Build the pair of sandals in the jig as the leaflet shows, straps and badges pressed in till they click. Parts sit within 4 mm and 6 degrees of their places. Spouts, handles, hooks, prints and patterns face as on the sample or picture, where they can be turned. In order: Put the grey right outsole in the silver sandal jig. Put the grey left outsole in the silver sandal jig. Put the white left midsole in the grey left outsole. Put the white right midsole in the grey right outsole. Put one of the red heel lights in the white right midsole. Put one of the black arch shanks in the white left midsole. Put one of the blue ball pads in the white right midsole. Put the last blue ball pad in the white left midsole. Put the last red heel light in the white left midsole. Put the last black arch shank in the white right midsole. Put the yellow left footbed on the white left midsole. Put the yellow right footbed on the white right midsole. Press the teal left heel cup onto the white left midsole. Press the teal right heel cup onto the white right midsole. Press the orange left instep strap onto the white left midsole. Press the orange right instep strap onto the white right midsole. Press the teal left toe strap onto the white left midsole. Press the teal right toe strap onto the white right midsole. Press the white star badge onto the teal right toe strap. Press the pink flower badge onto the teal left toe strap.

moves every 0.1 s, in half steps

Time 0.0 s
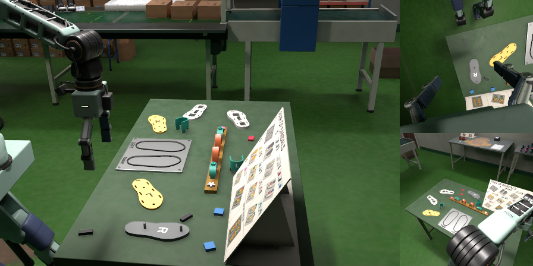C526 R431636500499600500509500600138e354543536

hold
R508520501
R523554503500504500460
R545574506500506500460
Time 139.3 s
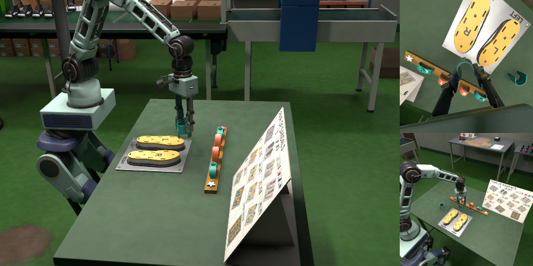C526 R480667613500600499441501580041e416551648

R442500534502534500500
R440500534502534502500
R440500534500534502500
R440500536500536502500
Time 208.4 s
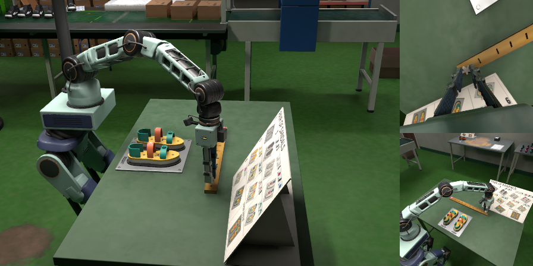C526 R502685558500600500536500593023e446594623

R475420527500474502500
R468430534500466502500
R466458535500464502500
R466482537502462502500
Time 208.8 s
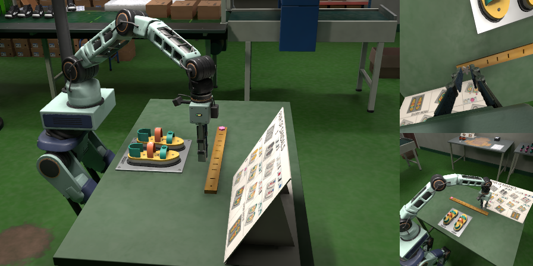C526 R496670565500600500514500599023e440578630

R467496539502462502500
R466498537500462500500
R466498537500462500500e475460527
R466500537500462500500
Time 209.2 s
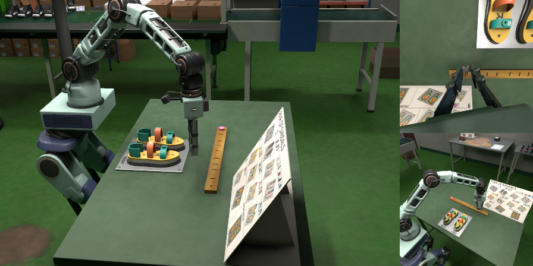C526 R488670573500600500484500599023e434568635

R466502537500464502500
R465500537500462502500
R466500537502462500500
R466500537500462500500
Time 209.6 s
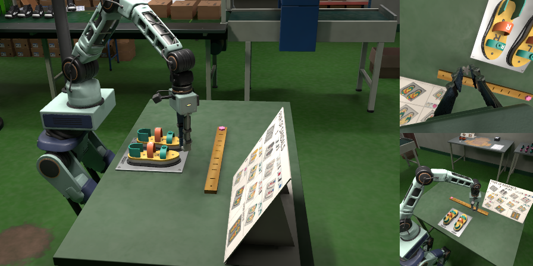C526 R481670581500600500456500590023e428561640

R466500537500462502500
R465500537500462502500
R465500537502462500500
R466500537502462500500
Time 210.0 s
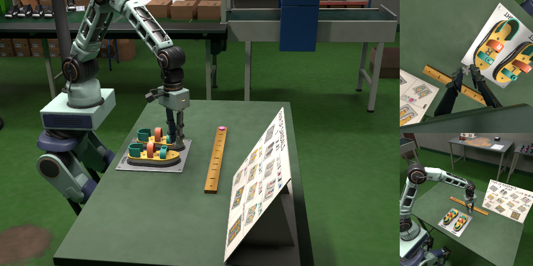C526 R473670589500600500432500573023e420554644

R467500539500464502500
R466500537500464502500
R466504537500464502500
R470510532500466500500
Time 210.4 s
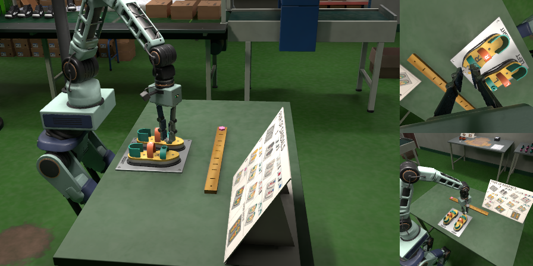C526 R466670598500600500414500552023e414550648

R477516527502472500500
R484520518502482500500
R491518507500492502500
R498512502
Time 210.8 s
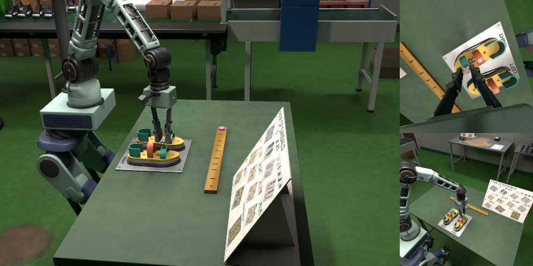C526 R462674602500600500408499538023e412549648

R500506500500500500500
hold
hold
hold
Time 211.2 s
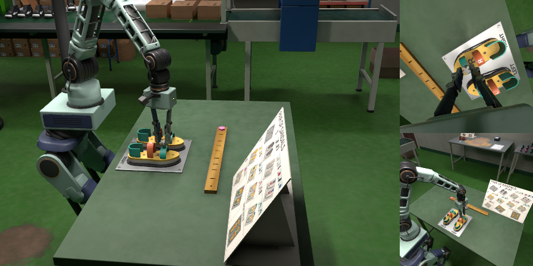C526 R462675602500600500408499538023e412549648

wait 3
R502502500
R502504500
R500506500
R500508500
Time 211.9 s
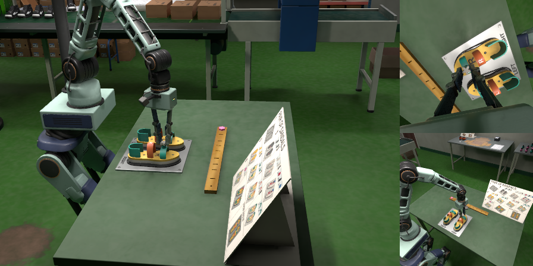C526 R463675602499600500408499538023e412549648

R500510500
R500512500
hold
hold
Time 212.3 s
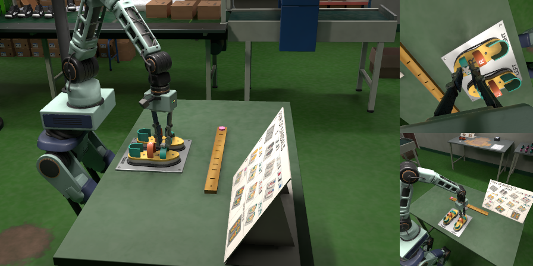C526 R463677602500600500408500538023e413550647

hold
R500514500
R500522500
R500530500
R500534500
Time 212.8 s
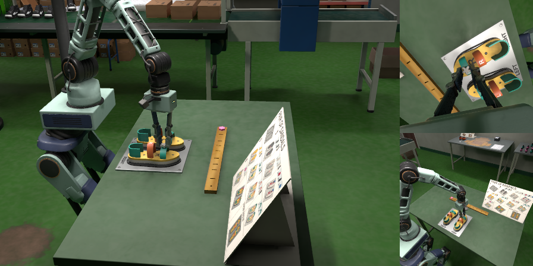C526 R463677602500600500408500538023e414550647

R500534500
hold
hold
R500514500
R500498500
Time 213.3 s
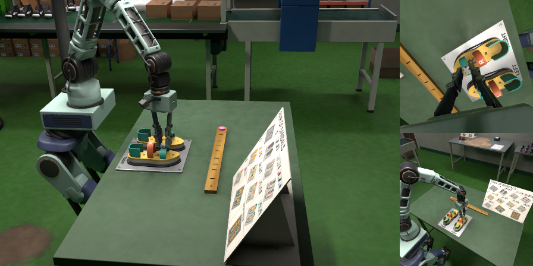C526 R463677602500600500408499538023e413550647

R500494500
hold
R500496500
hold
hold
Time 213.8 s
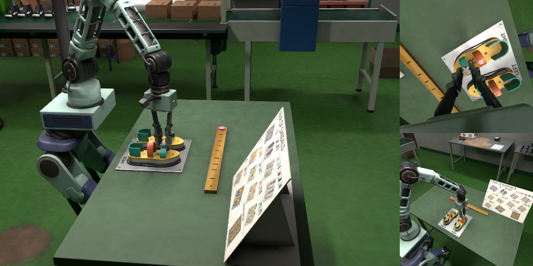C526 R463677602500600500408500538023e413550647

hold
hold
R498502500
R498504500500500500510
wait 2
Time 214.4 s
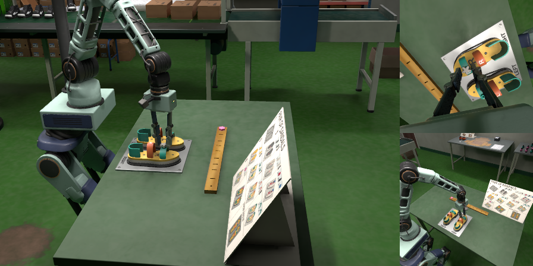C526 R462677602500600500408500538033e413550647

hold
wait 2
R500494500
R500488502
R502478502
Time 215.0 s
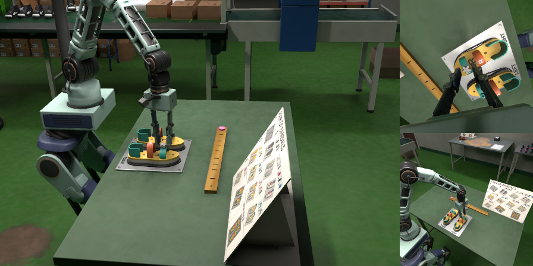C526 R462676602500600500408500538033e412549648

R505470505500502500509
R519472520500510500500
R533480538500518500500
R550490556500528500500
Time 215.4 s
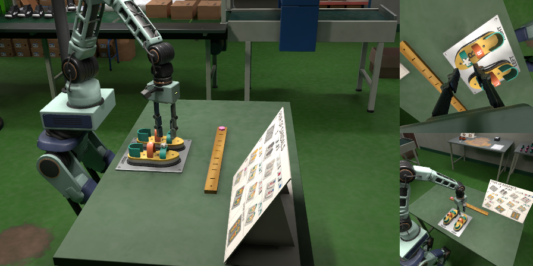C526 R467670606500600500411500545042e411548651

R557496567500534500500
R564500574500536500500
R566500574500536500500
R564502574502536500500
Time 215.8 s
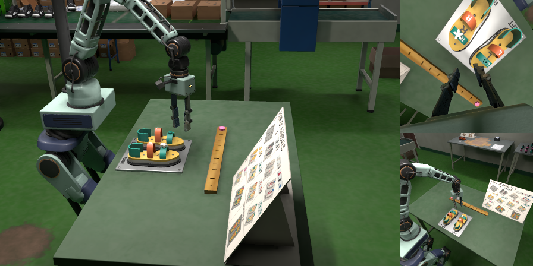C526 R480670622499600499426500567042e417549657

R564502572502536500500
R564500574500536498500
R564502572500536498500e537514534
R564506572502536500500e541520535
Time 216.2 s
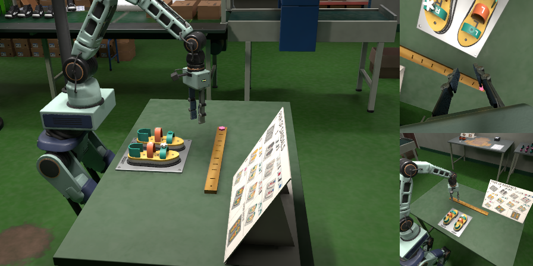C526 R494670638499600499447500585042e425552663

R564516572502536500500
R561532569500534498500
R559548569500532498500
R555558563500532500500
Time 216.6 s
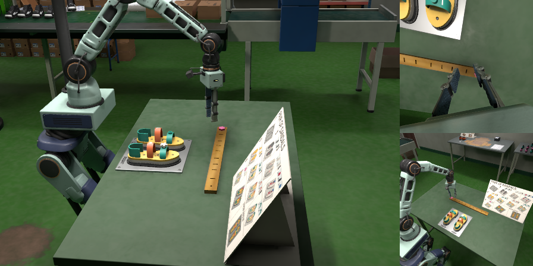C526 R508677653499600500471500596042e436559670

R550558558502530500500
R538546543502522498500
R526528527500512498500
R512512513500506498500
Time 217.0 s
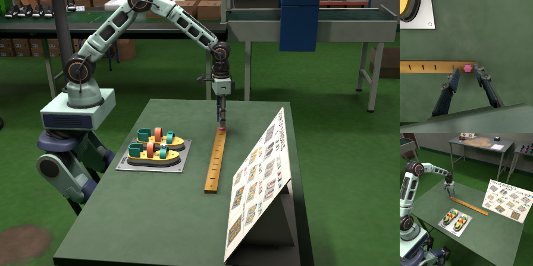C526 R517687663499600500487500599042e445568675

hold
R500500500
hold
R500500500
hold
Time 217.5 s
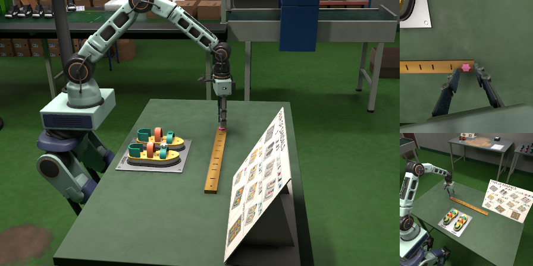C526 R517687664499600500488500599042e445568675

hold
hold
R500508498
R498516498500498500500
R498522498
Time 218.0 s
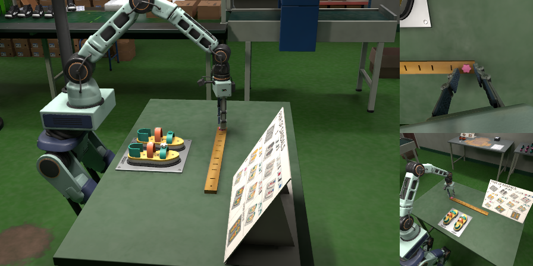C526 R517689663499600500488500599042e446568675

R500520500
R500514500
R500508500
hold
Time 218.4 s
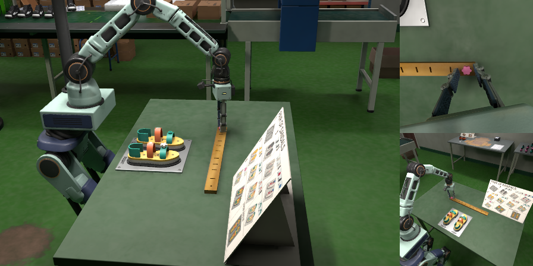C526 R517692663499600500487500599042e447570675

hold
R500498500500500500471
hold
hold
hold
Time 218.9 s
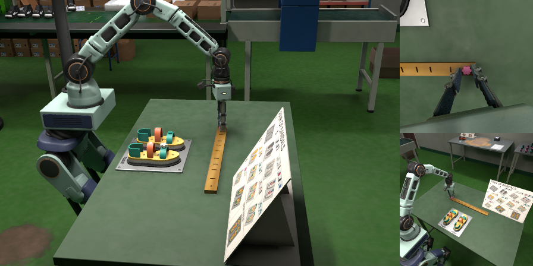C526 R517692663499600500488500599024e447570675

hold
hold
hold
hold
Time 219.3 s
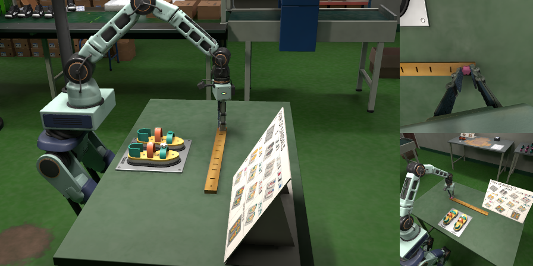C526 R517692663499600500487500599023e447570675

hold
hold
R500486500
R498468498500498500500
R491442495500492500500
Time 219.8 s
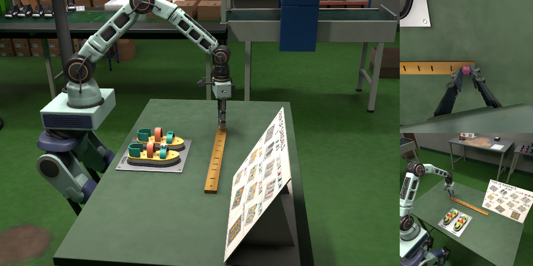C526 R517689663499600500487500599023e446568675

R480422488500484500500
R469420480500474500500
R460432475500466502500
R458458473500464502500
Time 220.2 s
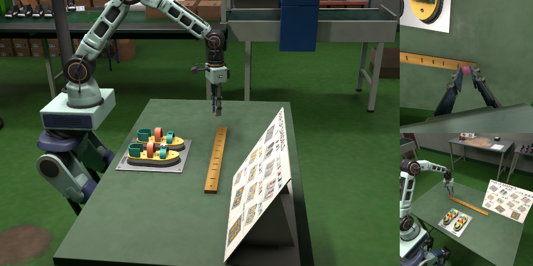C526 R511672659500600500469500595023e435558672

R460482473500462502500
R458496471500462500500
R458500471500462500500
R458500473500462502500
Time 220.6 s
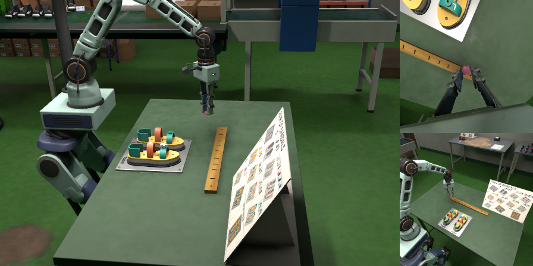C526 R501670653500600500443500582023e428553668

R460500473500462502500
R458500473500462500500
R458500473498464500500
R458500473498464500500
